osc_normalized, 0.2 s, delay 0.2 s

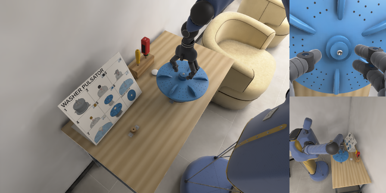R 577 -163 190, -6 -1 -100, -100 -2 6, 57, tips 0 -41 177, 15 39 178, -15 39 178. Base. Camera 334 503 940, 34 -45 -82, -80 -60 0

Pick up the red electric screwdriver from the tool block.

[0.201, -0.044, 0.122, 0.000, 0.000, 0.000, 0.23, 0.000, 0.000, 0.000, 0.000, 0.000, 0.000, 0.000, 0.000, 0.000, 0.000, 0.000, 0.000]
